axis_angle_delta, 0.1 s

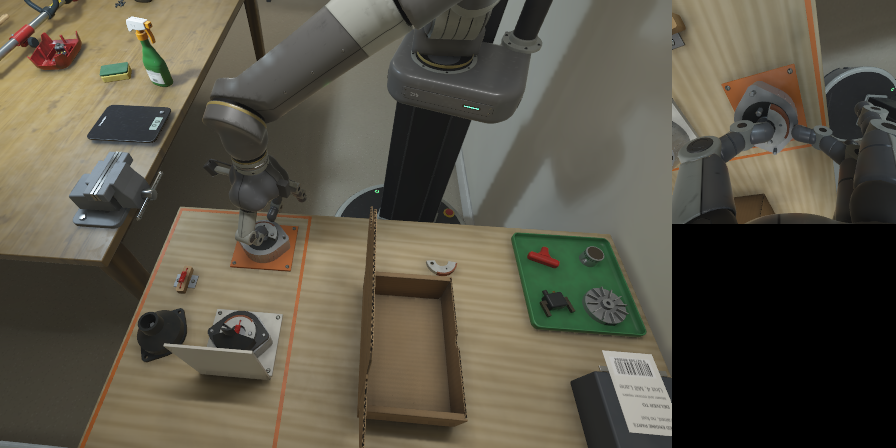R 529 -229 909, 3 1 -100, -100 0 -3, 21, tips 0 -25 158, 30 100 174, 0 19 160, -30 100 174. Camera 872 70 1522, -53 -22 -82, -38 93 -1

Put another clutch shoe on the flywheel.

position: -0.2 -0.1 1.3; rotation: 0.96 -0.26 0.00 0.5; gripper: 2.0; thumb: 0.0 0.2 -0.1; index: 0.0 1.6 -1.0; middle: 0.0 0.1 0.0; ring: 0.0 1.6 -1.0
